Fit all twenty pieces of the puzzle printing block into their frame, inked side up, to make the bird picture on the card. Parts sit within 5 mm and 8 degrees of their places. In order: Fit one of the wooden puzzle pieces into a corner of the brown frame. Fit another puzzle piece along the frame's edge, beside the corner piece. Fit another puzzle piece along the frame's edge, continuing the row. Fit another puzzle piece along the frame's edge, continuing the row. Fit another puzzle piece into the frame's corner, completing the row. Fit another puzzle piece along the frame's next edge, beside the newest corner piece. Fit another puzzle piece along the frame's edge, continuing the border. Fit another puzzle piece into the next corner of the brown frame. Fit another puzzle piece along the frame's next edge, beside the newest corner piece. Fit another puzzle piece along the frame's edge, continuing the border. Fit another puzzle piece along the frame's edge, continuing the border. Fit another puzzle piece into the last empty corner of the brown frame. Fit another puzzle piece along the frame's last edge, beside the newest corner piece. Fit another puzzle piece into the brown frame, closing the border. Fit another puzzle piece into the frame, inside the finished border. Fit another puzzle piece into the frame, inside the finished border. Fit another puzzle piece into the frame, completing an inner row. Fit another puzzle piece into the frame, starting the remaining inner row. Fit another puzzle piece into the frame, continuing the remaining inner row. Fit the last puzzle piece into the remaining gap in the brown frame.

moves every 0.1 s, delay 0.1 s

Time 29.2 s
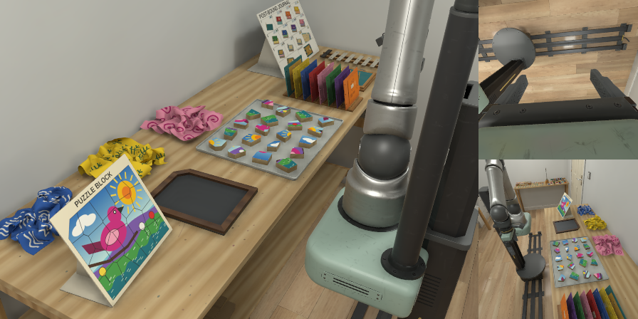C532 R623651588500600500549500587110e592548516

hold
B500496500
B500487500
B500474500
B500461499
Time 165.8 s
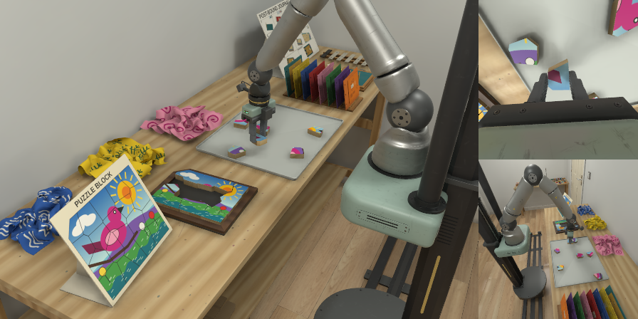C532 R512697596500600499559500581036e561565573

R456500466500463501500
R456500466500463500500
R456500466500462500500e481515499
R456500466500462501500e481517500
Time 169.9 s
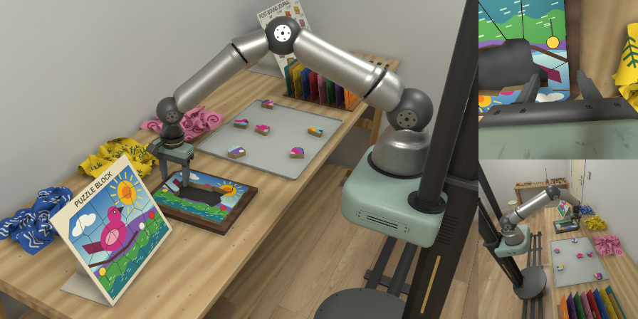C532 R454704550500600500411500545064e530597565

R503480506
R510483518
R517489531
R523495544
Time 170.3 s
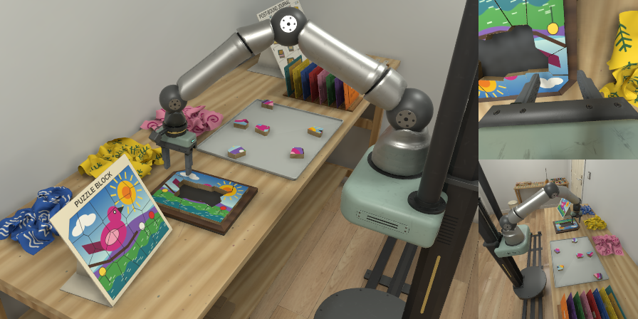C532 R458697558500600500411500545064e535591569

R527499550
R528500553500501499500
R528500554
R528500554e525494529
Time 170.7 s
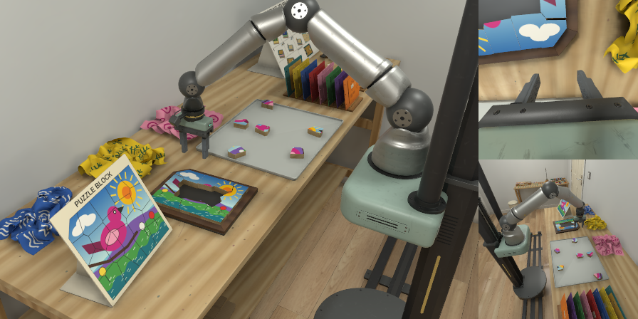C532 R470697581500600500411500546064e545587581

R529500553e525496529
R529500553
R528500553500501500500
R528500553
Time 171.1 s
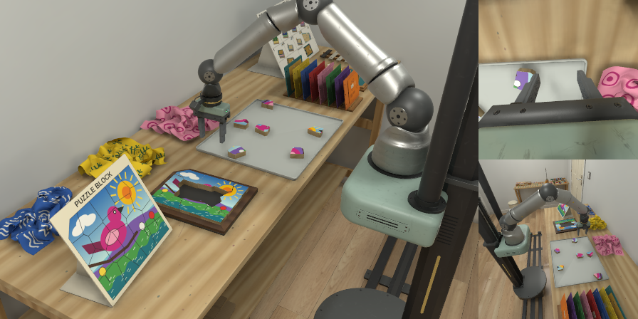C532 R483697605500600500411500546064e555585593

R528500553
R529500553
R529500553
R527501551
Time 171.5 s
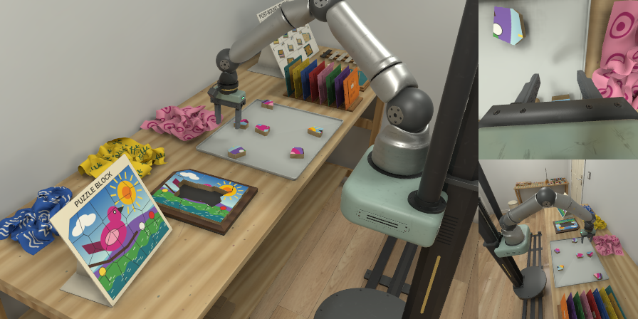C532 R495697629500600500412500547064e565587603

R525502547
R519504536
R512506522
R505505510
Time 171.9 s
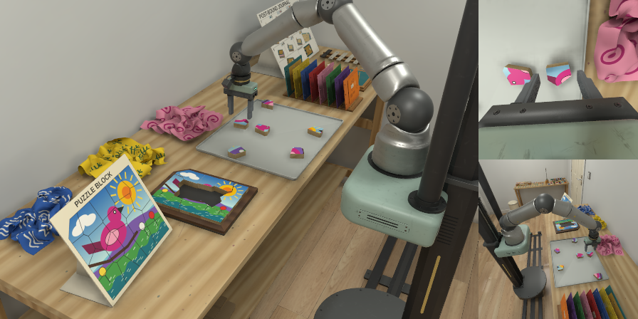C532 R504698645500600499411501547064e571591609

R501503503
R500502500500501500500
hold
hold
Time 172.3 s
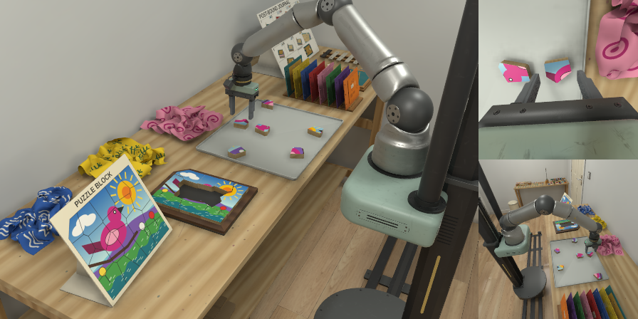C532 R504699646500600499412500547064e571592609

R499504500
R499509500
R499512500
R500511500
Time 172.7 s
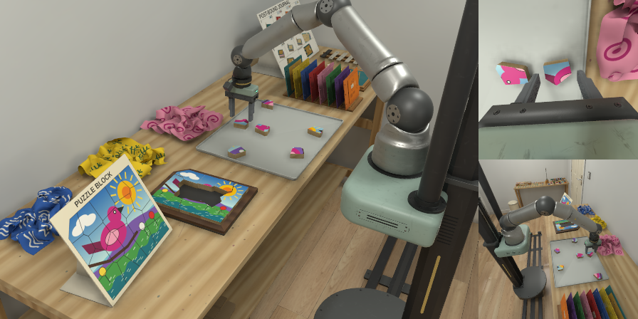C532 R504703646500600499412501547064e570594610

R500509499
R500506499
R500503500
hold
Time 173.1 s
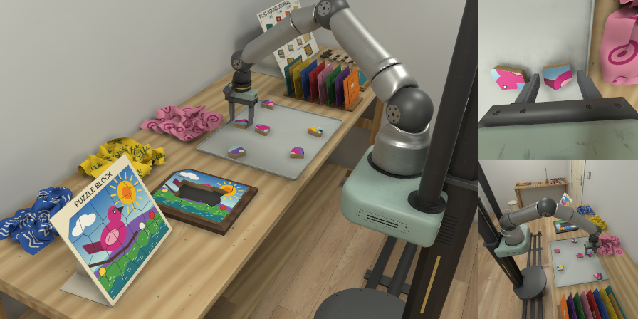C532 R504705646500600499412501547064e569595610

hold
hold
R500500500501500500482
hold
hold
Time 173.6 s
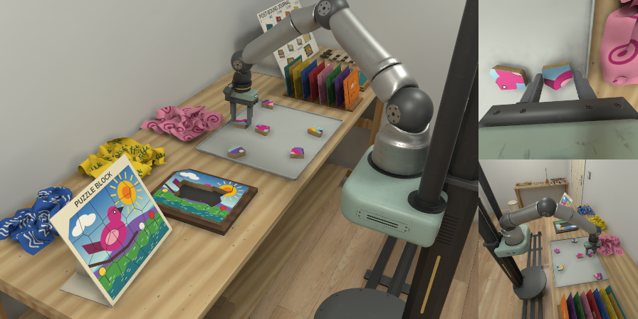C532 R504705646500600500412500547050e569595610

hold
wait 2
R500496500
R499490500
R499483499500501500500
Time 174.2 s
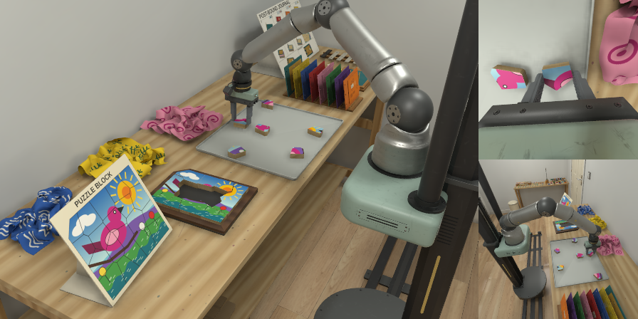C532 R504703646500600500412500547050e569594610

R498479496500504500500
R494482486500512500500
R490488475499522500500e494486486
R486494466500530500500e488486482
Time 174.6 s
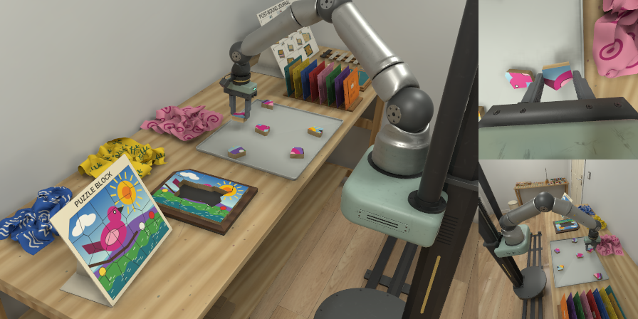C532 R501696640500600500422500563050e569588605

R484498461500536500500e482485477
R483500458500538500500
R483500459500538500500
R484500459500538500500
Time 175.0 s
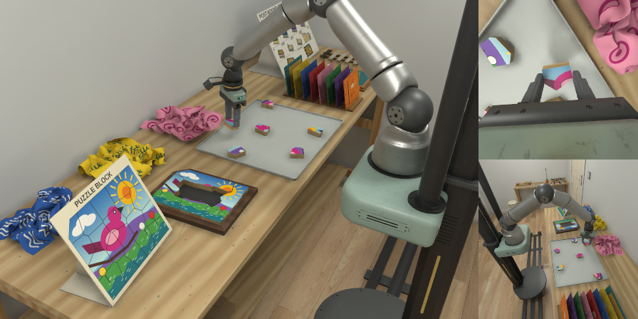C532 R494696622500600500468500595050e560581594

R484500458499538500500
R483500458500538500500
R483500459500538499500
R482500459500538500500
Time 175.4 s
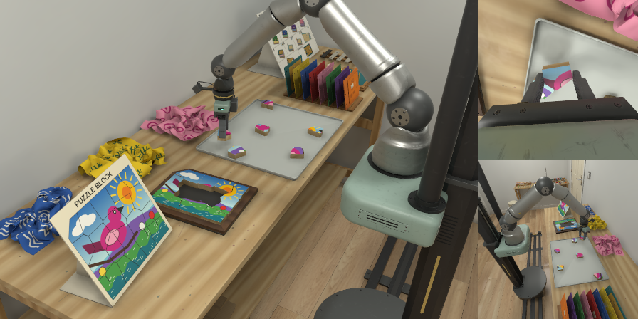C532 R487696603501600500526500597050e551578580

R483500459500538500500
R484500458500538500500
R483500458500538500500
R483500459500538500500
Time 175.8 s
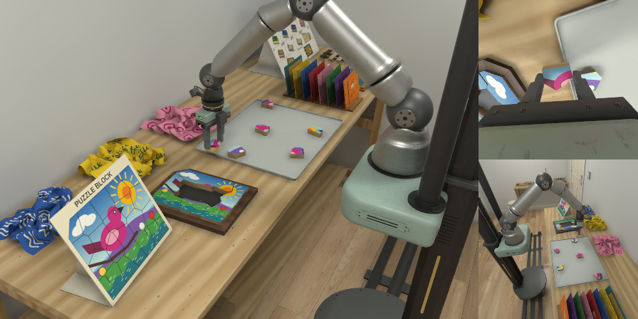C532 R480696584501600500575500566050e544577565

R483500459500538500500
R483499459500538500500
R483499459500538500500
R483500458500538500500
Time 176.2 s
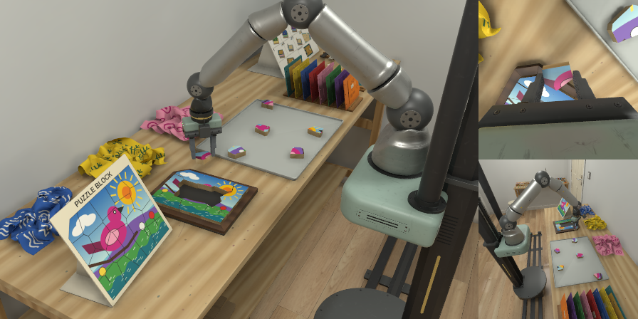C532 R472696566501600500599499513050e538578549

R483501459500538501500
R484502460500537501500
R485502463500534500500
R489505472500525500500
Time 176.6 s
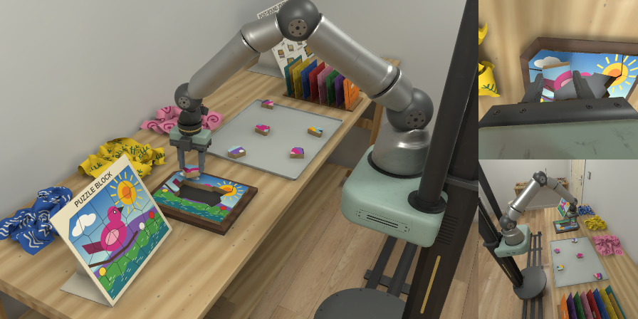C532 R465696548500600500591500459050e534581534

R493508483500516500500
R497506493500508500500
R499504498
hold
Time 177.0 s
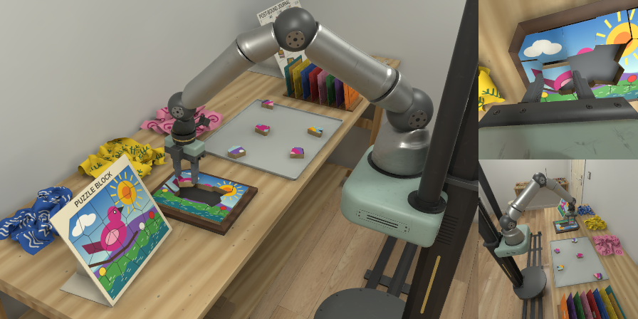C532 R464699544500600500584500445050e533584530

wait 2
R500501501
R501503500
R501504500
R501504500
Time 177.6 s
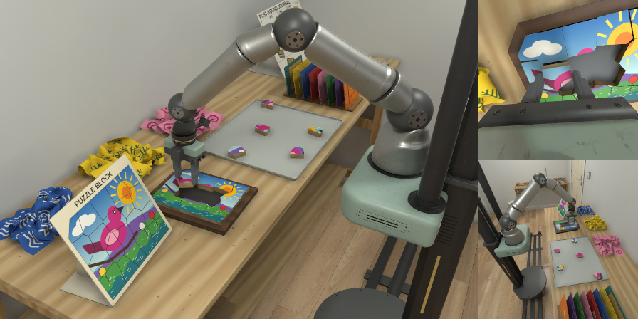C532 R464700544500600500584500446050e533584530

R500505500
R500505500
R500505500
R500504501
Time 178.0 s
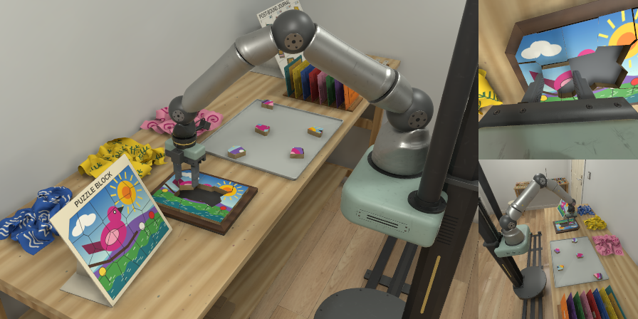C532 R464702544500600500584500446050e532585530

R499504502
R499504502
R499504501
hold
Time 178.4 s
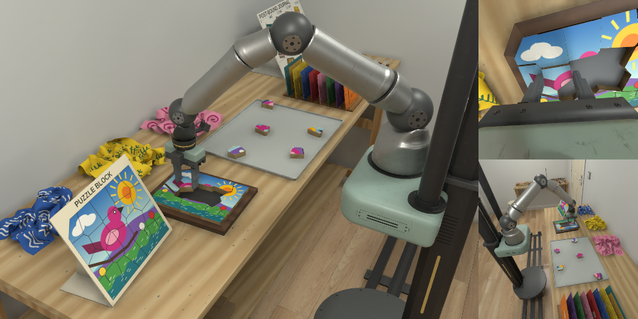C532 R464704544500600500584500446050e531586531

hold
hold
R500500500500500500514
hold
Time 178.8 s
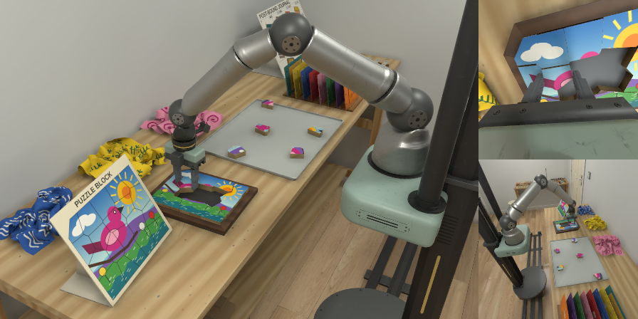C532 R463704544500600500584500446064e531586531

hold
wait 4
R500497500
R500493501
R501487502
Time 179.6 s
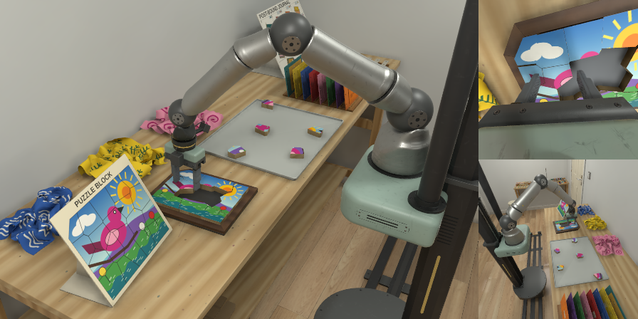C532 R463703544500600500584500446064e531586531

R504484506
R512486517500499500500
R520491530500498500500e511484520
R527496541500497500500
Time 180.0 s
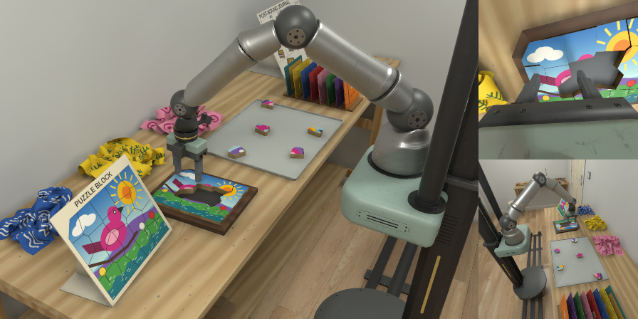C532 R467697550500600500585500447064e535580535

R531499548500496500500
R533500549500496500500
R534500550500496499500
R534500551500496499500
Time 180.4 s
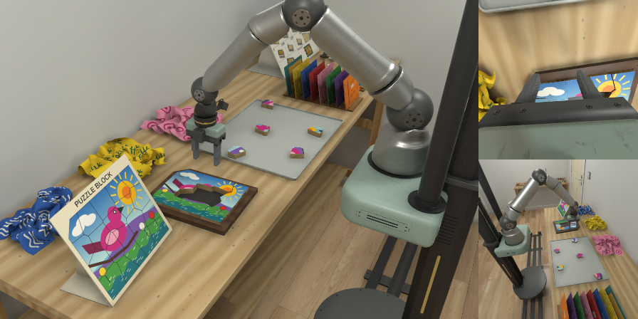C532 R481697571500600500587500452064e541574548

R534500551500496500500
R534500550500496500500
R534500550500496500500
R533500550500496500500
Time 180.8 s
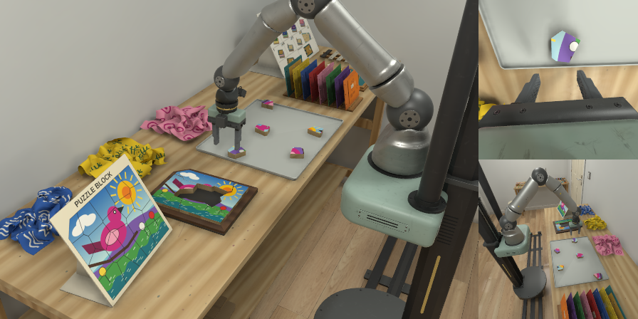C532 R496697594500600500590500457064e548571562

R533500551500496500500
R533500551500496500500
R534500550501496499500
R533501548501496499500
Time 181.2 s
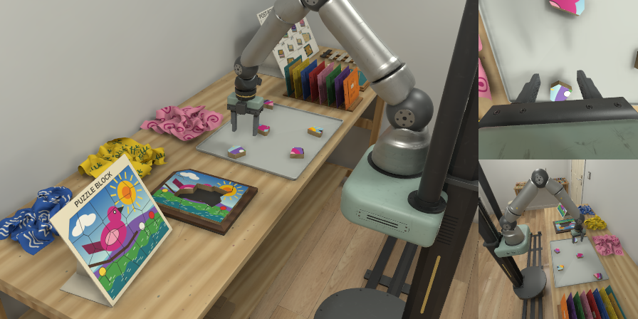C532 R510697616500600499593500463064e554571575

R530502545500497500500
R523504534500498500500
R514506520
R505505509500499500500
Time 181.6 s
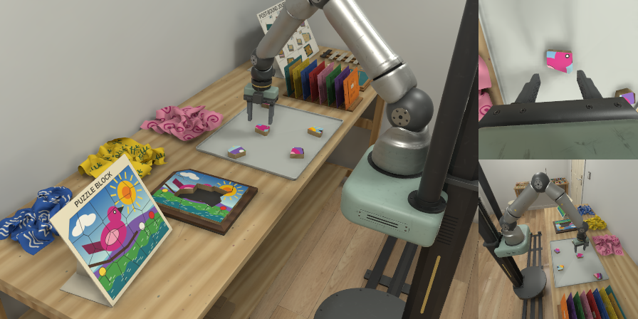C532 R522698634500600500594500467064e559574584

R501503503
R500501500
hold
hold
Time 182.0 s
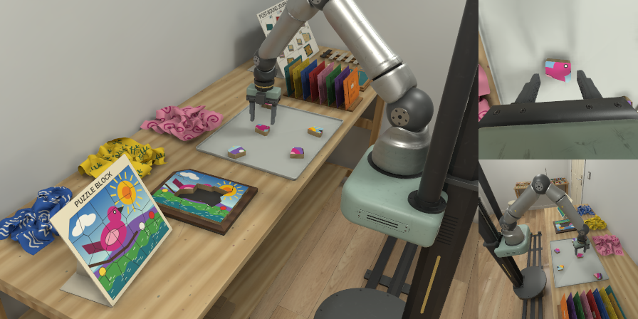C532 R523699635500600500595500468064e559574585

R500505500
R500509499
R500512499
R500512500
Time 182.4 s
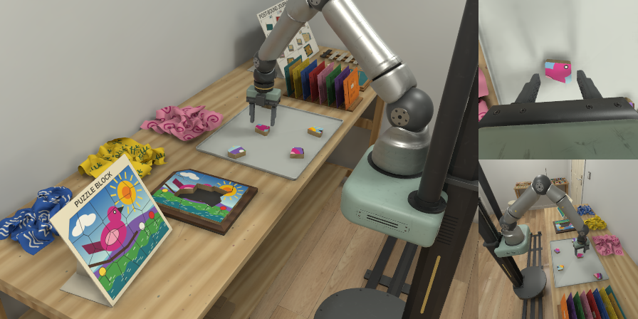C532 R523702635500600500595500468064e558576586

R500509500
R500506500
hold
hold
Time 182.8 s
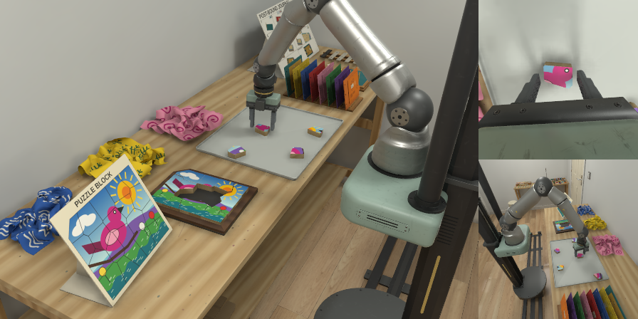C532 R523705635500600500595500468064e557578587

hold
R500500500500500500482
hold
hold
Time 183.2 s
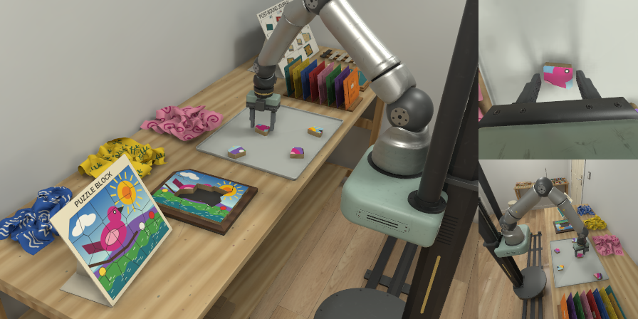C532 R523705635500600500595500468050e557578587

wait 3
R500496500
R500491500
R499483498e507490494
R497479494e508487490
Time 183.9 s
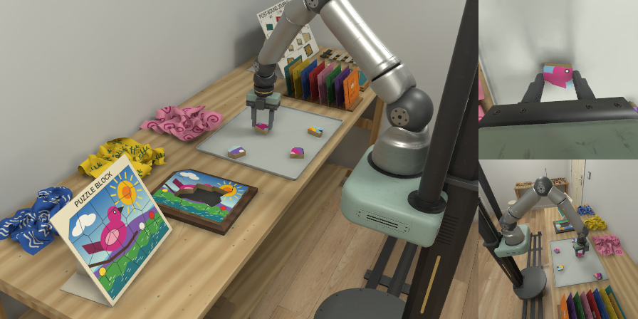C532 R523703635500600500595500468050e558576586

R491481482e502486484
R484488468500499500500e496487479
R478495457e491490475
R475498450500499500500e488493472
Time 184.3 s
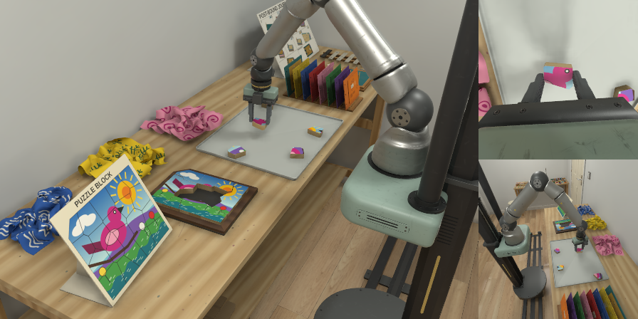C532 R517696624500600500595500468050e557570577

R473500447500498500500e488494471
R473500446500498500500
R473500446
R472500447500498500500
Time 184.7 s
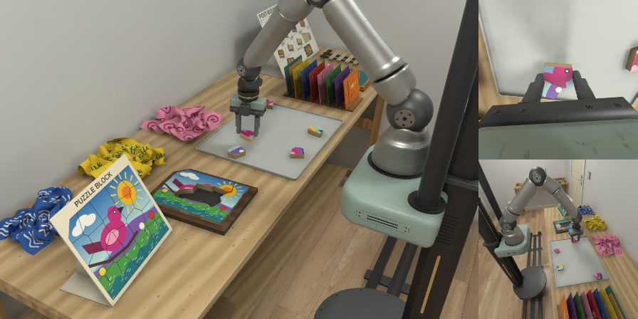C532 R506696601500600500596500471050e552568563

R473500447
R473500446500498500500
R473500446
R473500447499498500500
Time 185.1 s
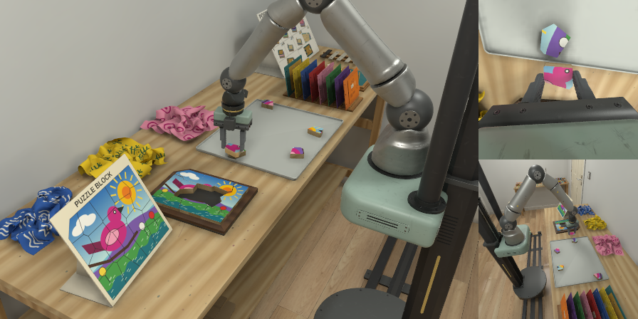C532 R494696577500600500596500473050e547569550

R473500447
R473500447500498500500
R473501448
R476503452500499501500
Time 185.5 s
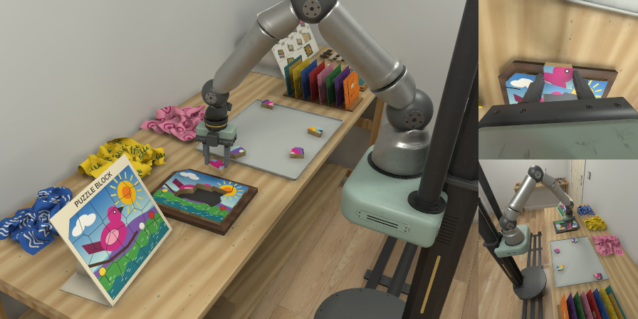C532 R482696553500600500597500476050e542572537

R482506464
R489507478500499500500
R495506490
R498503497
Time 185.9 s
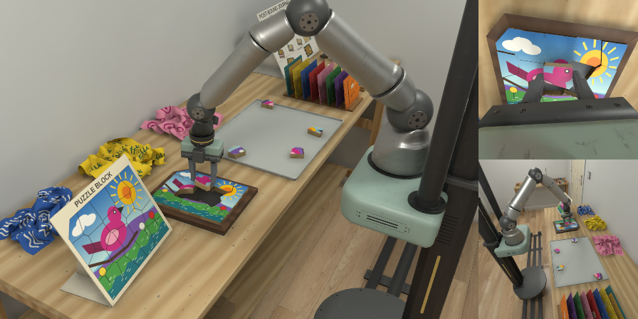C532 R475698539500600500597500477050e539576531

R500502500
hold
hold
hold
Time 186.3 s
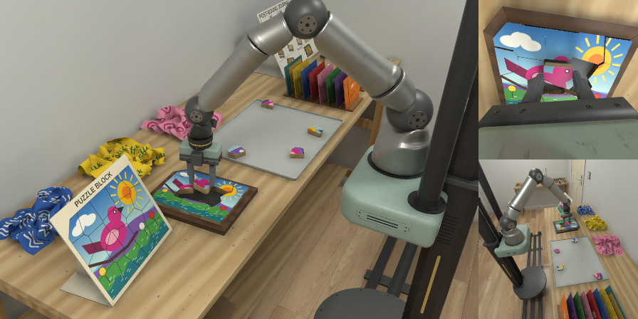C532 R475699539500600500597500477050e539576531

R500501501
R500502501
R500504501
R500504500
R500504500
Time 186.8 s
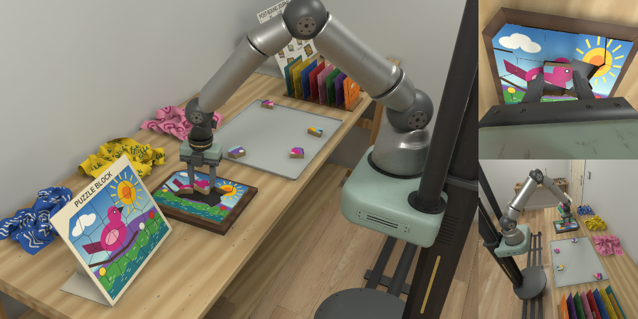C532 R475700539500600500597500477050e538577531

R500505500
R500505500
R500505501
R500504501
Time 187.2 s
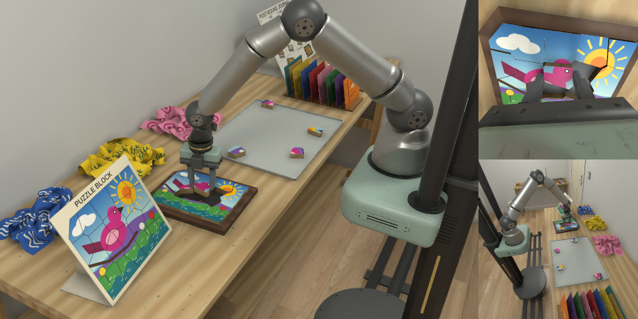C532 R475703539500600500597500477050e537578531

R500504501
R500503501
R500502501
hold
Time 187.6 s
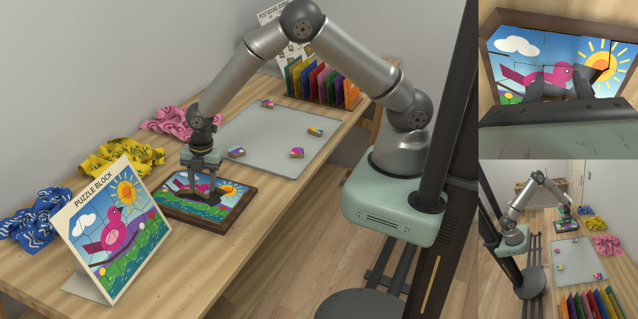C532 R475704540500600500597500477050e536579531

hold
R500500500500500500514
hold
hold
hold
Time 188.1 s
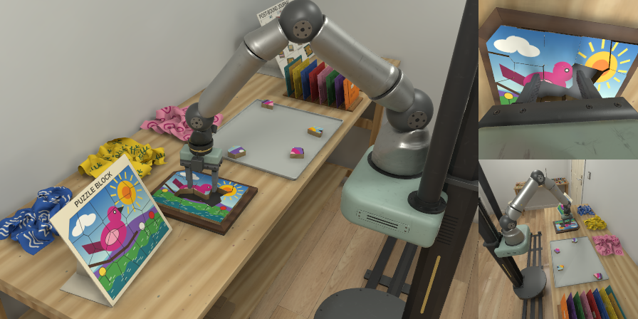C532 R475704540500600500597500477064e536579531

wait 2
R500497500
R500493500
R502487501500501500500
R505484504
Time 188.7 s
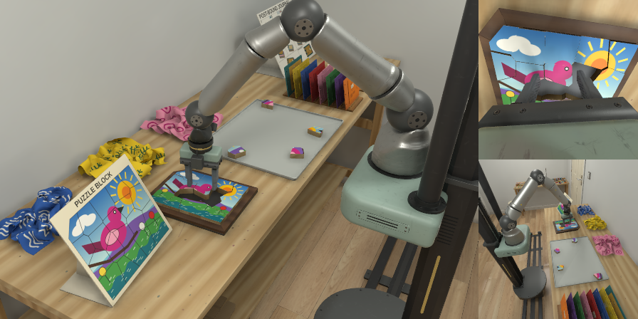C532 R476701540500600500597500476064e538577531

R515487514500503500500
R525491525500505500500e515483516
R535495533500507500500
R541499538500509500500
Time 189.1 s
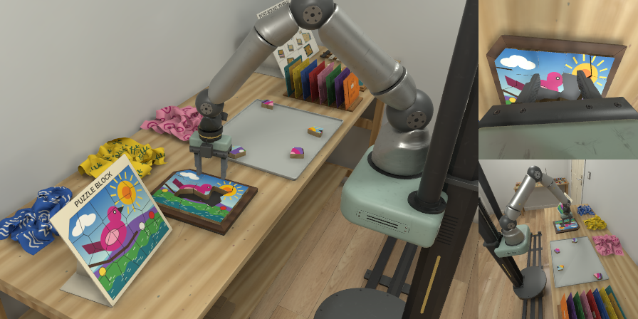C532 R486696550500600500595500470064e544570537

R543500540500509500500
R543500542500509500500
R544500542500509499500
R544500541500509499500
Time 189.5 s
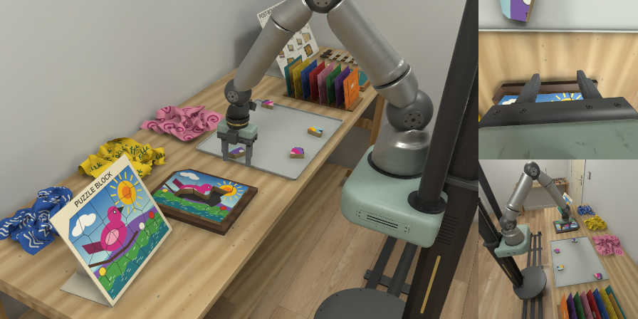C532 R505697568500600500590500456064e552564546

R543500540500509500500
R543500541500509500500
R543500541500509500500
R543500541500509500500
